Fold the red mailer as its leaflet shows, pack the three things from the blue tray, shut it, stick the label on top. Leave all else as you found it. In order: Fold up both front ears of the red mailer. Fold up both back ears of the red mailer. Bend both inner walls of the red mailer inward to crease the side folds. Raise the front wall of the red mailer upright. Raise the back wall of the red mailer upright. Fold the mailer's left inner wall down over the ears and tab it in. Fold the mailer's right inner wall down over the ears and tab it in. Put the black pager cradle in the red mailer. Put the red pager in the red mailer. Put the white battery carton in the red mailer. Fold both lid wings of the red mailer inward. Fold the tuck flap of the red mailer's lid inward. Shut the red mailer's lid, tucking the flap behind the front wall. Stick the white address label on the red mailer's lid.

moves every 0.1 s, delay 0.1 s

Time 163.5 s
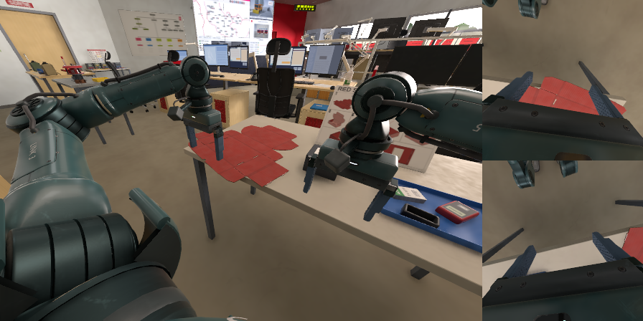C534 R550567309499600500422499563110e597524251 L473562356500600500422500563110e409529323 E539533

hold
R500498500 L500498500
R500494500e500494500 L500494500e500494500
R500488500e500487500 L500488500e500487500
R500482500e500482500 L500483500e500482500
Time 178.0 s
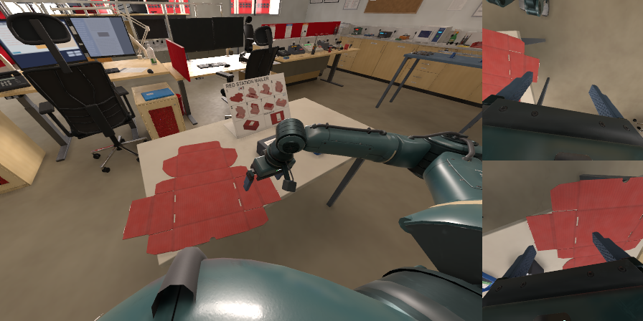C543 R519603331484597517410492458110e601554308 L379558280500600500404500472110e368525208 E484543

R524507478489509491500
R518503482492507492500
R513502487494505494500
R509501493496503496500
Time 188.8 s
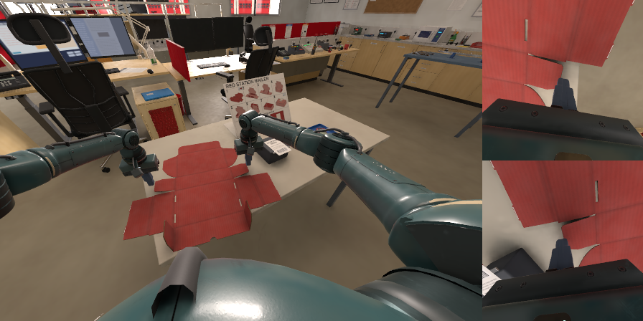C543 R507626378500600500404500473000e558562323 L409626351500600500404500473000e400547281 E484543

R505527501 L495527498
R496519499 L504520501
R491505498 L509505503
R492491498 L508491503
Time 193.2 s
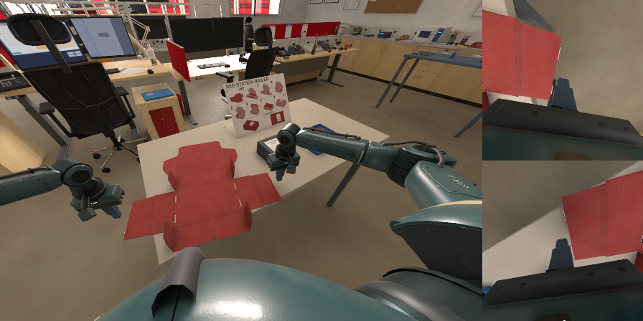C543 R539629358500600500404500473000e596562310 L394629318500600500404500473000e375541252 E484543

R500517500 L502519500
R500512499 L501513500
R500508500 L501508500
R497504500 L503503501
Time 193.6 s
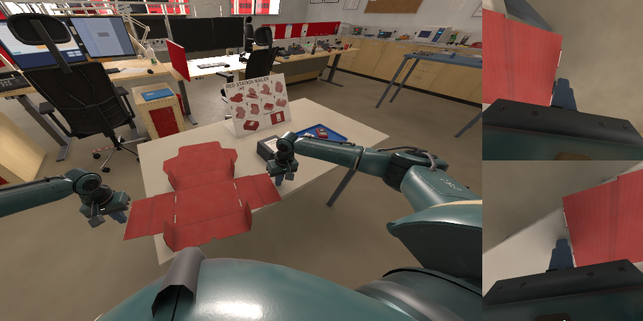C543 R539636357500600500404500473000e595565309 L394637318500600500404500473000e376546254 E484543

R495501499 L505500501
R493500498 L506499501
R493498498 L506499502
R495493499 L504493502
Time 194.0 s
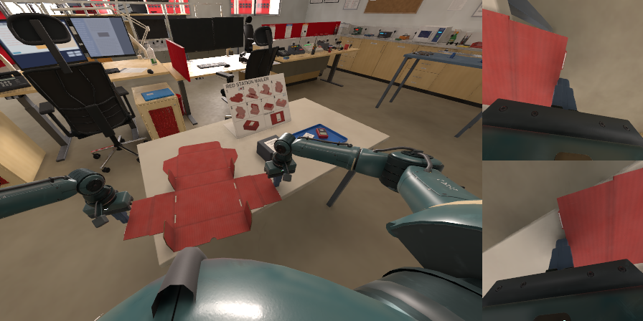C543 R537636357500600500404500474000e594566310 L396637318499600500404499473000e377546255 E484543

R494487499 L505486502500500499500
R492481498 L508481502e499489500
R489477497 L511478503
R485477496 L514477504
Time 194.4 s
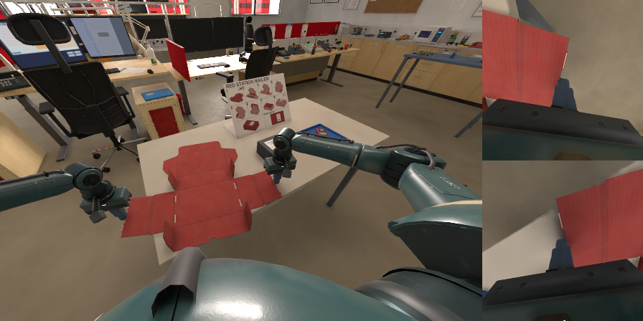C543 R536630357501600500403501474000e594564310 L397631318499600500404499472000e376543255 E484543

R486481496 L514481504
R501497500 L498496500
R518514505 L482512495
R517526505 L483524495
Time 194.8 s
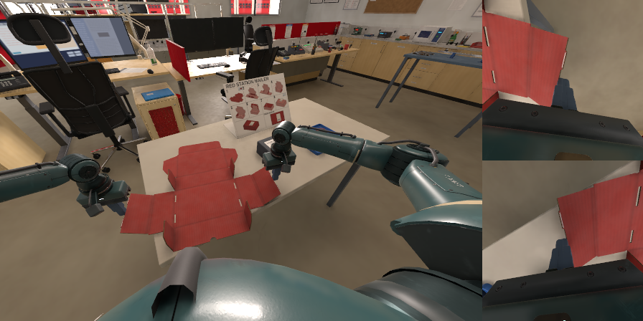C543 R534625356501600500404501473000e594562311 L399625319499600500404499473000e376540255 E484543

R507529502 L494528498
R497520499 L503519501
R492505498 L508505502e504500508
R492491497e498495504 L509491502
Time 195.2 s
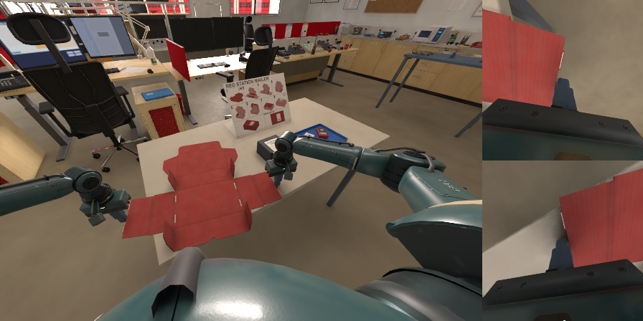C543 R537635357500600500404500473000e594566309 L396635318500600500404500473000e376545254 E484543

R492482498 L508482502
R488478497 L511479503
R485479496 L514479504
R482481495 L518481505
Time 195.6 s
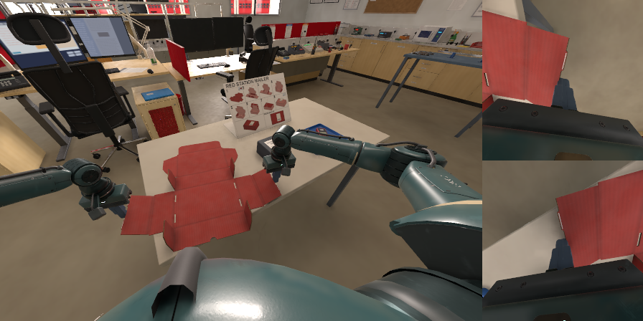C543 R534627356501600500404501474000e594563311 L399627319499600500404499472000e376541255 E484543

R478484494 L521484506
R475490494 L524489507
R473496493 L526495508
R473501493 L526501508e511498515
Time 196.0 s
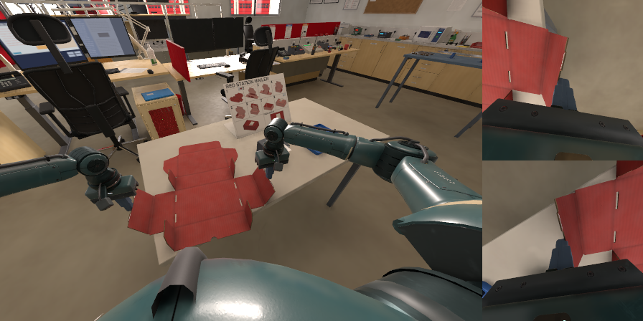C543 R525621354500600500404500473000e590562314 L407621322500600500404500473000e378539258 E484543

R473502493 L527503507
R474506493 L526507506
R479510494 L521510505
R500506500 L500506500
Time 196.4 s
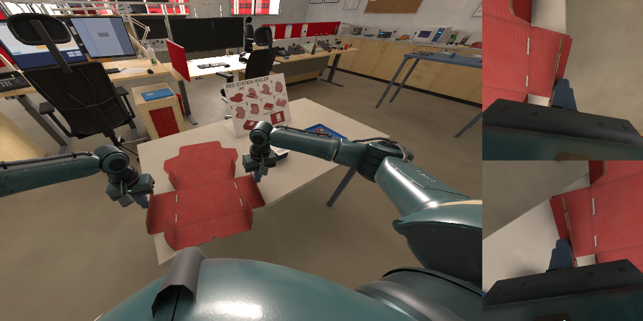C543 R514623351500600500404500473000e582564316 L418623324500600500404500473000e382539264 E484543

R520502505 L480502495
R520510505 L481509494
R509521502 L491520497
R503528501e498507498 L496531498
